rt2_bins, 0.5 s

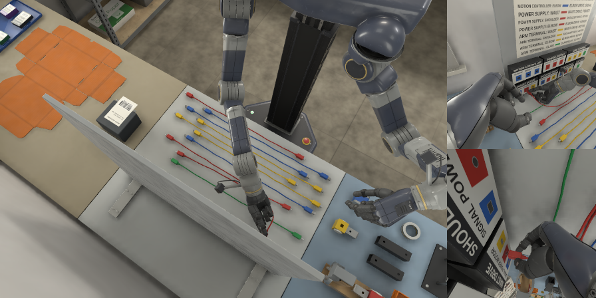R 589 209 74, 62 79 -4, -9 2 -100, 1, tips 13 36 123, 19 58 126, 6 45 63, -10 43 55, -22 42 51. L 417 364 277, -2 -62 -79, -95 24 -17, 12, tips 15 -28 124, 16 -65 125, 6 -44 74, -10 -40 66, -22 -39 60. Base. Camera 739 180 1056, -31 -23 -92, -54 84 -3

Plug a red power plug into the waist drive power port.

0 129 128 128 128 128 128 255 128 128 128 128 128 128 128 128 128 128 128 128 128 128 128 128 128 128 128 128 128 224 128 128 128 128 128 128 128 128 128 128 128 128 128 128 128 128 128 128
